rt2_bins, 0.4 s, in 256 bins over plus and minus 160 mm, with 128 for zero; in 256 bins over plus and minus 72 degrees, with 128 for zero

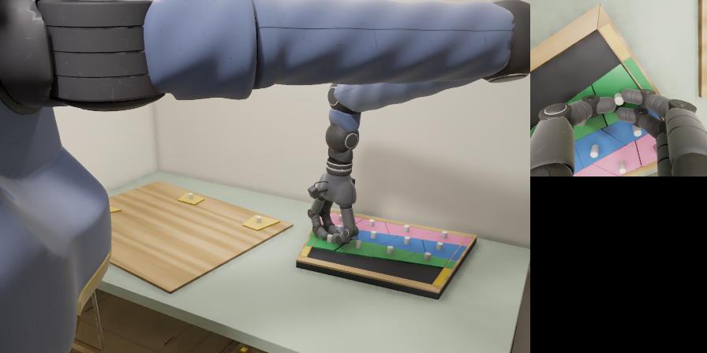R 657 -535 27, 2 5 -100, 80 59 5, 3, tips 0 -15 159, 15 13 161, -15 7 158. Base. Camera -517 -470 600, 94 8 -33, 8 -100 0

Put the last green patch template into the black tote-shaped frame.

0 129 127 124 128 128 128 255 128 128 128 128 128 128 128 128 128 128 128 128
